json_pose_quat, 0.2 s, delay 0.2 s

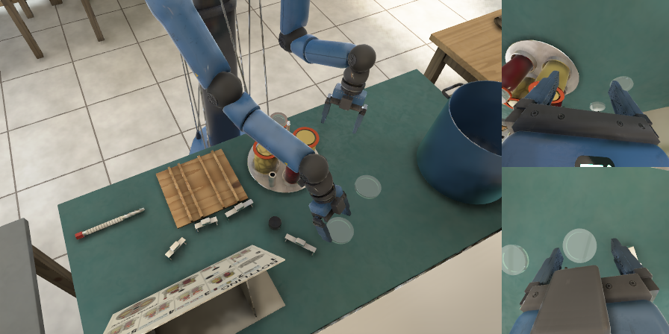R 690 36 65, 43 23 -88, 43 -90 -3, 94. L 420 211 136, 17 -21 -96, 77 64 -1, 94. Base. Camera 972 -371 1013, -50 24 -83, 44 90 0
{"right": {"position": [0.690, 0.036, 0.065], "rotation": [0.067, -0.946, -0.208, -0.240], "gripper": 0.094}, "left": {"position": [0.420, 0.211, 0.136], "rotation": [0.121, 0.418, 0.898, -0.059], "gripper": 0.094}, "base": [0.000, 0.000, 0.000]}

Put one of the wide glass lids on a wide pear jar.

{"right": {"position": [0.694, 0.057, 0.047], "rotation": [0.076, -0.927, -0.247, -0.271]}, "left": {"position": [0.503, 0.223, 0.092], "rotation": [0.113, 0.512, 0.849, -0.067]}}
